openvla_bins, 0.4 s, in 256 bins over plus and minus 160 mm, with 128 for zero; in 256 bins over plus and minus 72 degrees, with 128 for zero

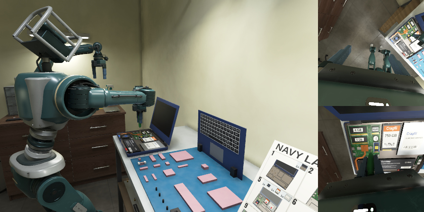R -131 102 1261, 0 98 22, 54 18 -82, 17. L -430 -209 1349, 1 98 21, 79 13 -60, 110. Base. Camera 490, -1 -98 -21

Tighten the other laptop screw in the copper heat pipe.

129 128 128 128 39 107 1 128 128 128 128 128 128 255 128 128 128
